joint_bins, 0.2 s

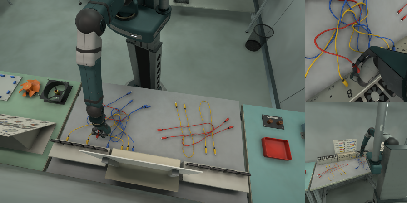R joints -16 71 77 12 -113, 674 143 61, 63 -39 -67, -29 68 -67, 0, tips 17 34 106, 19 55 108, 7 44 63. Torso joints 867. Base. Camera 710 534 943, -38 -22 -90, -48 88 -1

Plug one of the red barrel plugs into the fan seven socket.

127 139 110 134 126 1 128 128 128 128 128 128 128 128 128 128 128 128 128
